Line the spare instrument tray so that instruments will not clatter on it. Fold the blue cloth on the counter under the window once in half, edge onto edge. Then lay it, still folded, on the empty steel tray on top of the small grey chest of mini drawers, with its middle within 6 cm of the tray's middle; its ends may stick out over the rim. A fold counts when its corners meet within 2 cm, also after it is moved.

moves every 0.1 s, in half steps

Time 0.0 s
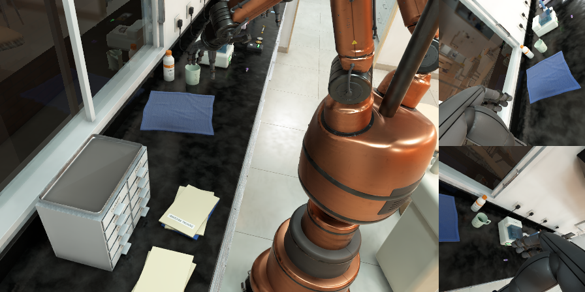C541 R563626593500600501449499586081t513490603i518589604m503590605r489590602e643550546 L498628488501600500551500414080t513510603i518411604m503411605r489410602e568538444

hold
R500502500 L500502500
R500512500e500512500 L500512500e500512500
R500524500e500526500 L501524498e502526501
R502534501e502538501 L501534498e503538499
R502542501e500542500 L500542500e500542500
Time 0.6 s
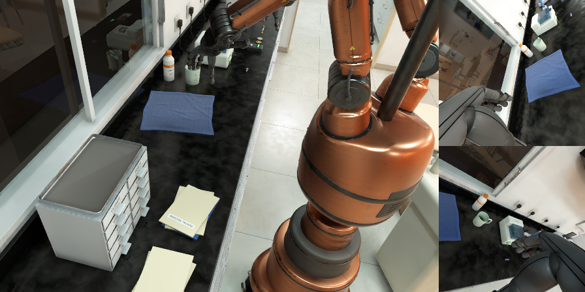C541 R563631593500600501449500586081t513490603i518589604m503590605r489590602e643555546 L498633488501600500551500414080t513510603i518411604m503411605r489410602e568543444

R501552498e497544501 L501552503e495544503
R501552498e496544501 L501552498e495544503
R500544500e498542499 L500544500e498542499
R500540500e500540500 L500540500e500542500
R500540500e500540500 L502540501e500540500
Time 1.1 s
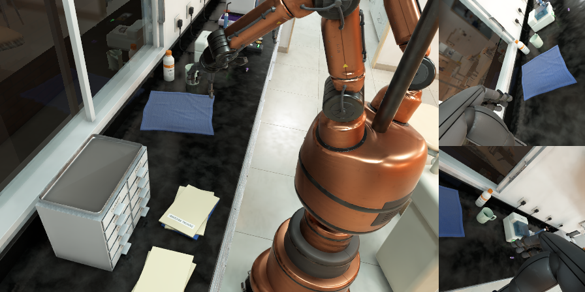C541 R563644593500600501449499586081t513490603i518589604m503590605r489590602e642567546 L498646488501600500551500414080t513510603i518411604m503411605r489410602e567555444

R502538501e502540501 L501538498e503540499
R500538500e502540501 L500538500e503540499
R501538498e500540500 L500540500e500540500
R501540498e500540500 L502540501e500540500
R500540500e500540500 L501540498e500540500
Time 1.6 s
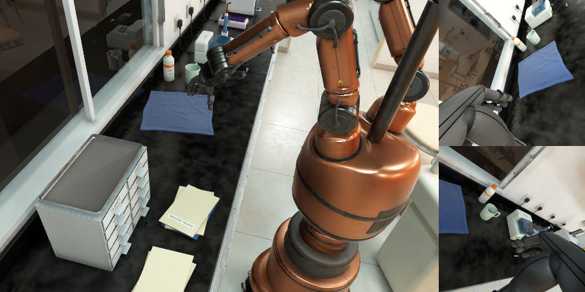C541 R563655593500600501449499586081t513490603i518589604m503590605r489590602e642578546 L498658488501600500551500414080t513510603i518411604m503411605r489410602e567566444

R502538501e500540500 L500536500e503540499
R502540501e500540500 L500540500e500540500
R500538500e500540500 L500540500e500540500
R500538500e500540500 L501538498e502540501
R500536500e503540499 L500534500e504540499
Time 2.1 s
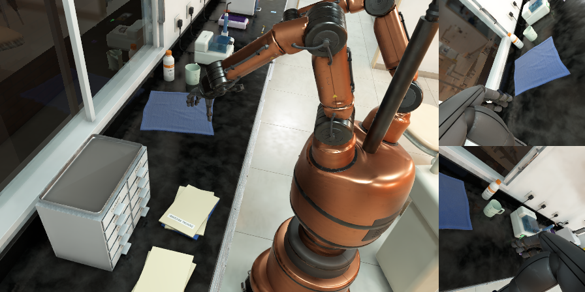C541 R563666593500600501449499586081t513490603i518589604m503590605r489590602e642589546 L498668488501600500551500414080t513510603i518411604m503411605r489410602e567577444

R501528498e504538499 L500528500e507540498
R501516498e504526499 L502516501e505526497
hold
hold
hold
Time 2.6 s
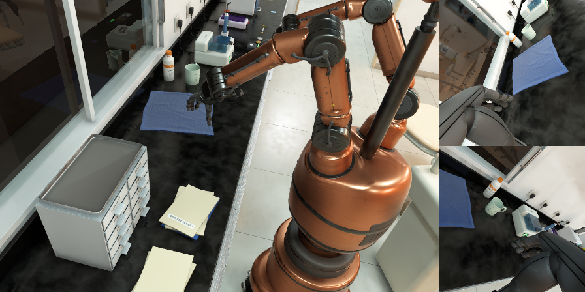C541 R563670593500600501449499586081t513490603i518589604m503590605r489590602e643594546 L498672488501600500551500414080t513510603i518411604m503411605r489410602e568582444

R500502500
L500502500
L502502507500498500500t500493501i500508501m500508500r500508500
L507508532500488500500t500489501i500512501m500512500r500512500
L512514554500480500500t500488501i500513501m500512500r500512500
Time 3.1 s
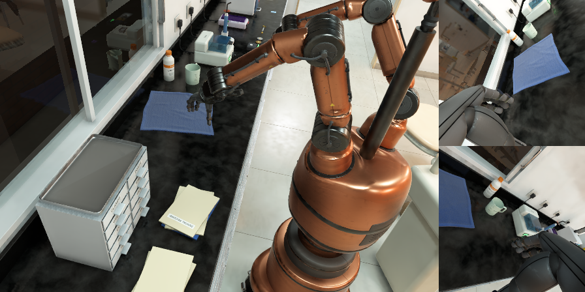C541 R563670593500600501449499586081t513490603i518589604m503590605r489590602e643595546 L499673491501600500555500416073t513504604i518419606m503417605r489417602e567582444

L515518564498476499500t500488500i500511500m500512500r500512500
L515520564499476497500i500504500m500502500r500506500
L512518554501480498500t500496500i500503500m500505500r500504500
L509516545502484501500t500490500i500505500m500504500r500502500
L510514541502486501500t501478497i500512499m500508499
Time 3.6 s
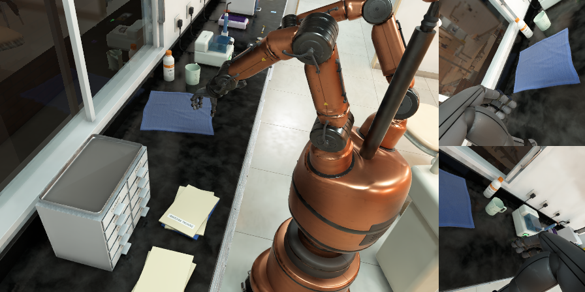C541 R563670593500600501449499586081t513490603i518589604m503590605r489590602e643595546 L502678506502600499570498428050t513492605i518429606m503428605r490428602e564583449

L512516542501484498500t500493500i500503500m500502500
L512520542501484496500t500507500i500496500m500499500
L510520541501486498500
L509520538501484498500
L509522545500482500500i500499500
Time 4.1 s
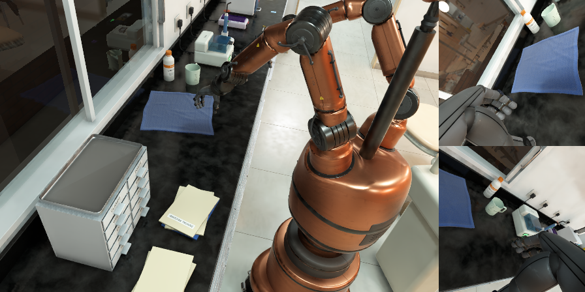C541 R563670593500600501449499586081t513490603i518589604m503590605r489590602e643595546 L504684517503600500579498439048t513491604i518429606m503430605r490429602e563583463

L511534558498476499500
L514546574498470499500
L514554580498466499500
L515558578498468499500
L514564574500468500500
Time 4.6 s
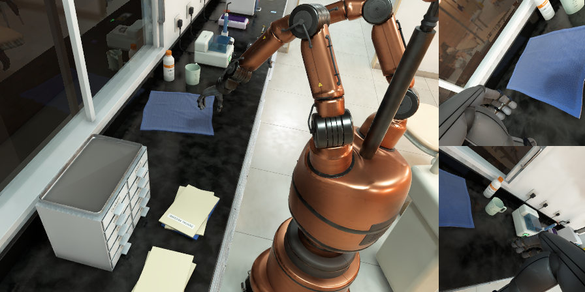C541 R563670593500600501449500586081t513490603i518589604m503590605r489590602e643595546 L508697536504600499592496462049t513492604i518429606m503429605r490429602e573592500

L513568569500470500500
L514572568498470499500
L512576561498472499500
L511578552500476500500
L507574542500480500500
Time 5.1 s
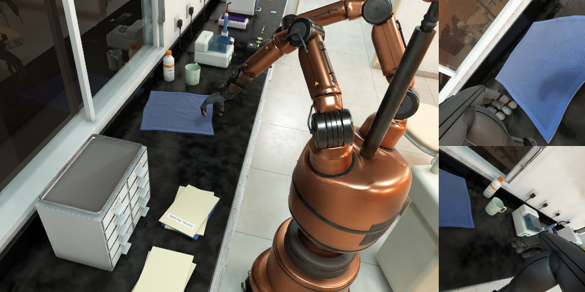C541 R563670593500600501449499586081t513490603i518589604m503590605r489590602e643595546 L512717554505600500599495488049t513492604i518429606m503429605r490429602e580613524

L507564532500484500500
L504548520500488500500
L503526509
L501506503
L500498500
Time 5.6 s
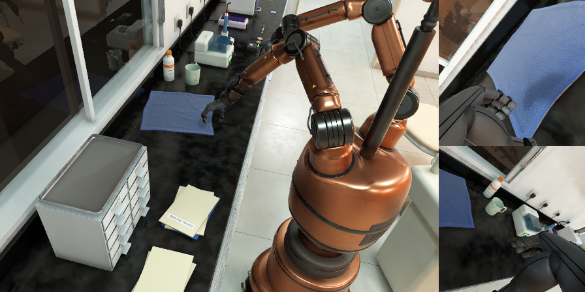C541 R563670593500600501449499586081t513490603i518589604m503590605r489590602e643595546 L513728559505600500600495497049t513492604i518429606m503429605r490429602e582624530

hold
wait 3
L500496500
hold
hold
hold
